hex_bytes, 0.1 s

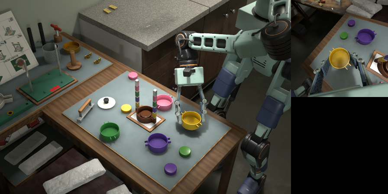R 167 890 917, 6 80 -59, -99 0 -10, 70. Base. Camera 955, 0 65 76, 100 0 0

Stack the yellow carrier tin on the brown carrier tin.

89A82A719800800800854800800800
